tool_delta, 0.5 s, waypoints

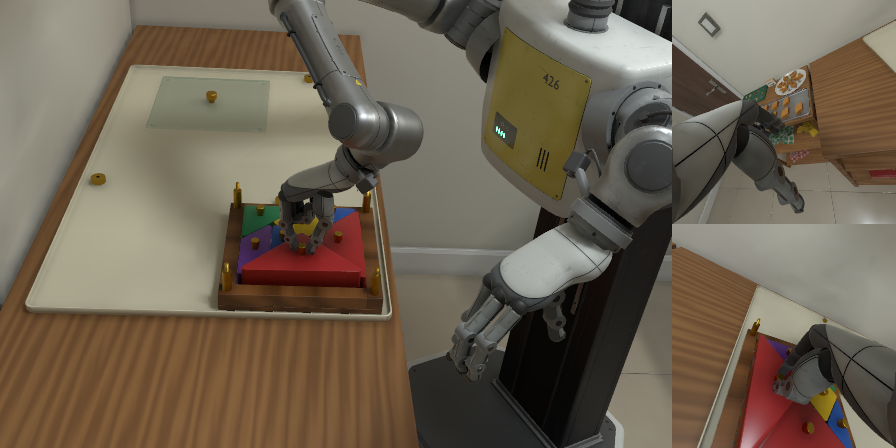R -8 726 990, -3 100 -8, -96 -1 29, 1, tips 16 38 134, 17 62 136, 7 48 68, -11 46 60. L 220 577 629, 0 100 0, 90 0 43, 104, tips 9 10 133, 25 -112 135, 6 -113 135, -11 -113 131. Base. Camera 810, 3 57 82, 100 -6 0

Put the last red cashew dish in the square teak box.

R499500503500500500499t500513495i502487495m500500500r500500500 L500500500500500500500 B500500500
